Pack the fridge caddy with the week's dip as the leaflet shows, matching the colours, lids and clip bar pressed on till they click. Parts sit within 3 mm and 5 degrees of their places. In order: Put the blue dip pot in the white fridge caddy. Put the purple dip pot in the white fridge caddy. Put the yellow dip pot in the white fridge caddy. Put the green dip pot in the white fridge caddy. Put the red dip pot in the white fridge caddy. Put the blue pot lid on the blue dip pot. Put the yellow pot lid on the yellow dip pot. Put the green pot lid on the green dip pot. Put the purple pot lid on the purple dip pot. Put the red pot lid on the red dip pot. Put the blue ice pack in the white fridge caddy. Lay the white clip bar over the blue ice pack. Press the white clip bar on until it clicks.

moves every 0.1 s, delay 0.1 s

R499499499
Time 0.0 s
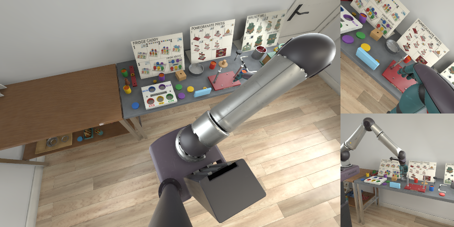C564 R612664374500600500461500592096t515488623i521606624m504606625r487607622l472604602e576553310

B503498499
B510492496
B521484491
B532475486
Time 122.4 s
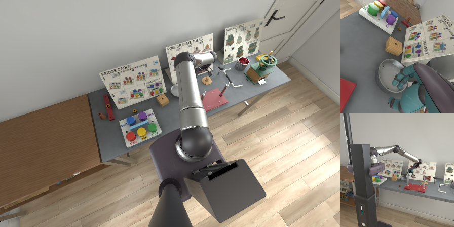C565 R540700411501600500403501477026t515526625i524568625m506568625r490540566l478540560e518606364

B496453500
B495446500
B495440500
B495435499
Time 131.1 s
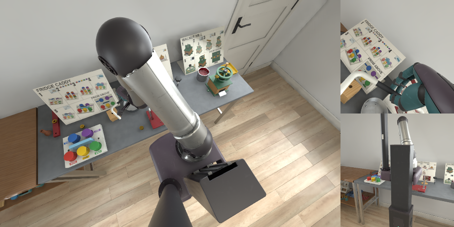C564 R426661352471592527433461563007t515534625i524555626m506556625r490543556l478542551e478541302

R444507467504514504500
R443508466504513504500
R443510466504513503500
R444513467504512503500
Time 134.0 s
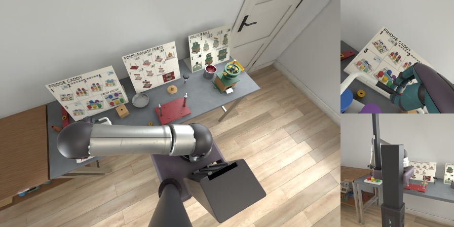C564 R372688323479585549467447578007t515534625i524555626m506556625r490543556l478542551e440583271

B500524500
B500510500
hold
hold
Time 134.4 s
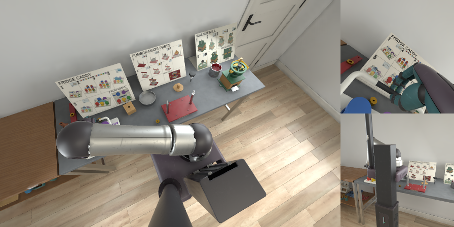C564 R373688324479585549467447578007t515534625i524555626m506556625r490543556l478542551e441583271

R501499499
hold
hold
hold
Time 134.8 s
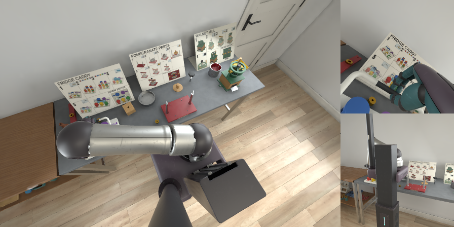C564 R372688323478585549467447578007t515534625i524555626m506556625r490543556l478542551e440583270

hold
R502506499
R501515499
R501526499
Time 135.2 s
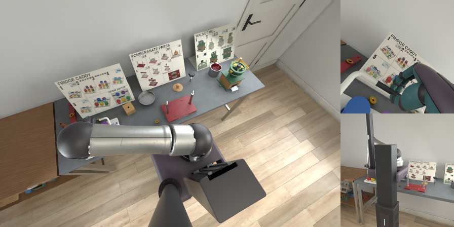C564 R372689323478585549467447578007t515534625i524555626m506556625r490543556l478542551e440583270

R501531499t501514496i499494498
R502529499
R502523499
R502513499
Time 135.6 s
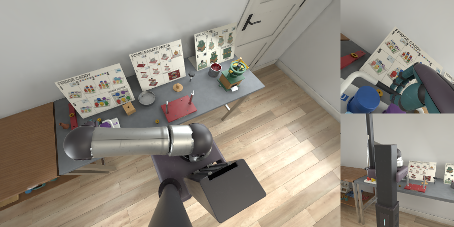C564 R372699323479585549467447578007t515534625i524555626m506556625r490543556l478542551e438592271

hold
hold
hold
R500503501499501500500
R500507503499502500500
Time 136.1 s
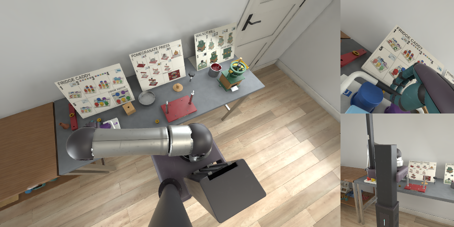C564 R372702323478585549467447578007t515534625i524555626m506556625r490543556l478542551e437595271

R501510502
R502508500
R502505498
R501502498500500501500
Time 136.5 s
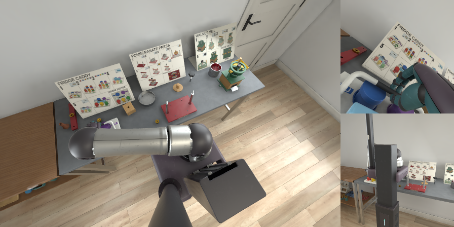C564 R372705323479585549468447579007t515534625i524555626m506556625r490543556l478542551e436598272

R501500499
hold
hold
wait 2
R501498500499499499500t501507498i499496499m500497499
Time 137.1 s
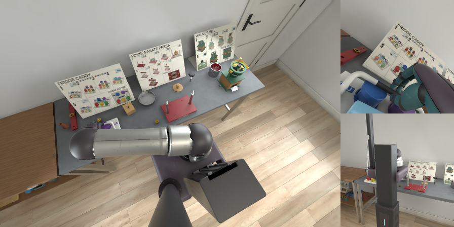C564 R372705323479585548469447579007t515534625i524555626m506556625r490543556l478542551e436599271

R501498500497497497500t499500500i500499500m500499500
R501498501493497495500t500498500i500502500m500502500
R501498503487498493500t500496500i500504500m500504500
R500499505478500489500t500492499i500513499m500511499r500499502l500499501
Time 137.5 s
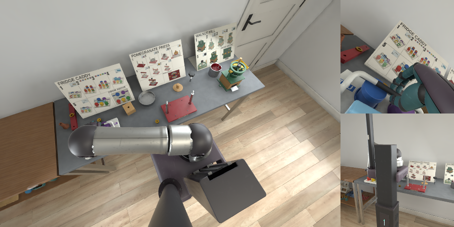C564 R372705323480587545465451580009t514532625i524556626m506556625r490543556l478542551e436596273

R499498507469501486500t500494499i499512499m500509500r500497503l500499504
R497498508462500483500t501498499i499506499m500505500r500498506l500499503
R496498508458500482500r500499504l501499505
R495499508457499482500l500500503
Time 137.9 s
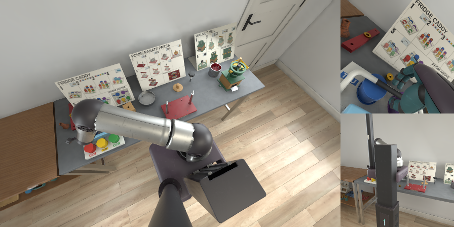C564 R372706324495599515461484591026t514526624i524568625m506566625r490540559l478540554e440587291

R496500508459500483500r500500502l500500503
R497500506464499486500r500500502
R499500504472500489500r500500502
R501500502482499493500r500500502l501500501
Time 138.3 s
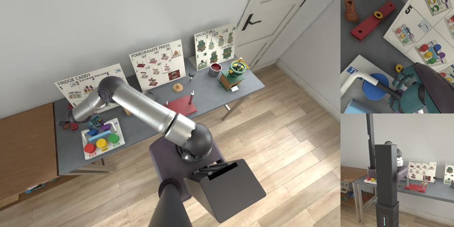C564 R371706325515594468463535586025t515527624i523567625m506566625r490540563l478540558e448595319

R502500500r500500502
R502499499497500499500r500500502
Rl500499501
hold
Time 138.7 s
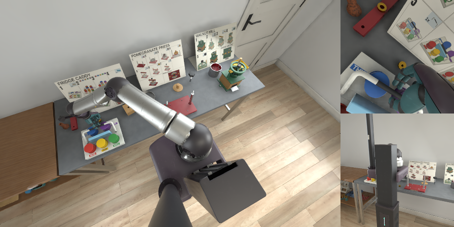C564 R371706325521586454465550579025t515527624i523567625m506566625r490540565l479540559e450602324

Rt500503500i500497500m500496500
Rm500495500
R501500499500499501500t500503500i500497500m500495500
Rt500503500i500497500m500495500
Rt500503500i500497500m500495500
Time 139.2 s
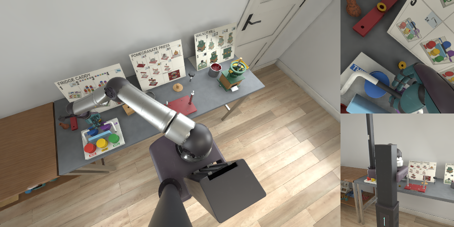C564 R371706325520587454465550579018t515529624i523564625m506561625r490540566l478539560e450602324

Rt500503500i500497500m500495500
Rt500503500i500497500m500495500
Rt500499501i500496501m500499500
hold
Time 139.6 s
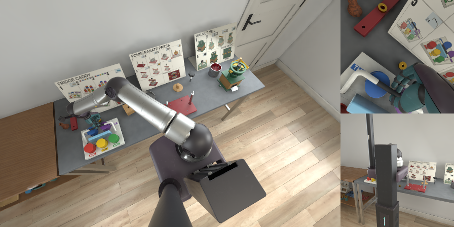C564 R371706325520587454464550579011t515532624i523560625m506556626r490540566l478539560e450602324

Rt500499500i500495500m500501499
Ri500493500
Ri500494500
Rt500507499i500498499m500498500
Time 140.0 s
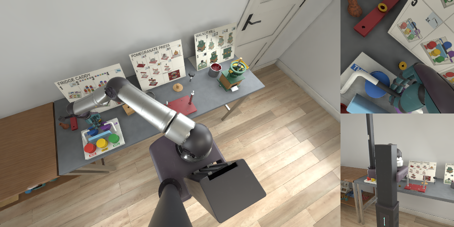C564 R371706325520587454464550579011t515530625i524555626m506557625r490540566l478539560e450602324

Rt501513497i499498498m500496499r500500498l501500498
Rt501516496i499497497m500494498r500500497
Rt501513496i498495497r500500497l501500497
R502499500r500500497
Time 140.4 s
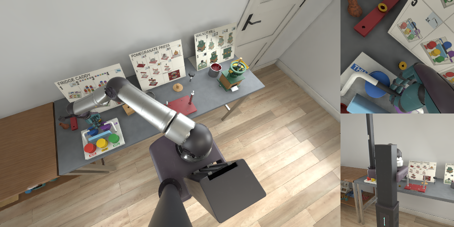C564 R371706324520587454464550579007t515533624i524555626m507555625r490540564l479539558e450602324

Rt501511497i499494498r500500497l501500497
Rr500500497
R502500500
Rr500501497l500500498
